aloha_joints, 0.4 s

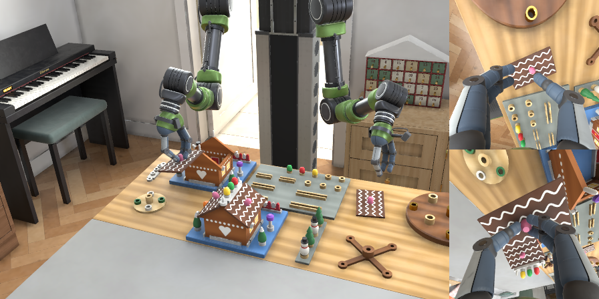R joints -11 34 93 -13 -91 -147, 677 -103 187, 2 18 -98, -92 38 6, 8, tips 0 -12 145, 12 12 147, -12 13 147. L joints 45 5 121 36 -91 127, 448 489 114, 17 12 -98, 95 -29 12, 30, tips 0 24 145, 12 -23 146, -12 -24 147. Torso joints 565. Base. Camera 1863 635 951, -79 -39 -48, -41 91 -7
[0.784, 0.082, 2.110, 0.627, -1.587, 2.220, 0.24, 0.000, 0.024, 0.145, 0.012, -0.023, 0.146, -0.012, -0.024, 0.147, -0.195, 0.587, 1.630, -0.224, -1.587, -2.561, 0.06, 0.000, -0.012, 0.145, 0.012, 0.012, 0.147, -0.012, 0.013, 0.147, 0.565, 0.000, 0.000, 0.000]

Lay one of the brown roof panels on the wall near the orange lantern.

[0.783, 0.082, 2.110, 0.626, -1.586, 2.220, 0.24, 0.000, 0.024, 0.145, 0.012, -0.022, 0.146, -0.012, -0.024, 0.147, -0.037, 0.433, 2.026, 0.036, -1.807, -2.579, 0.00, 0.000, -0.003, 0.141, 0.012, 0.004, 0.144, -0.012, 0.005, 0.144, 0.565, 0.000, 0.000, 0.000]
